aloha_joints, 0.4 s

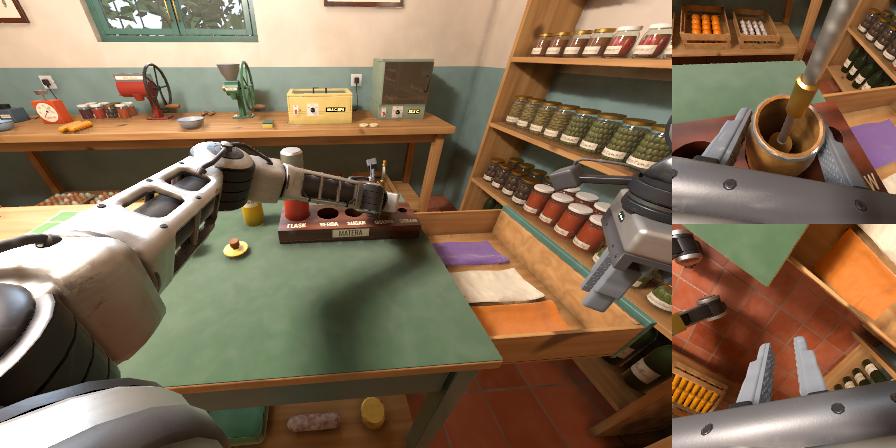R joints 114 24 -107 85 112 -87 -32, 481 -97 981, 0 -2 -100, 100 -2 0, 22. L joints 88 38 -111 71 28 -42 -91, 709 315 876, 84 22 -50, 26 -97 0, 64. Torso joints 344. Base. Head 35 34. Camera 112 51 1235, 67 48 -57, 58 -81 0
[1.543, 0.668, -1.939, 1.233, 0.494, -0.741, -1.580, 0.59, 1.983, 0.412, -1.864, 1.478, 1.947, -1.513, -0.559, 0.20, 0.344, 0.000, 0.000, 0.000, 0.619, 0.601]

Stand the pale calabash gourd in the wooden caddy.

[1.520, 0.661, -1.936, 1.220, 0.470, -0.733, -1.560, 0.54, 1.982, 0.411, -1.864, 1.476, 1.947, -1.514, -0.560, 0.20, 0.344, 0.000, 0.000, 0.000, 0.619, 0.601]
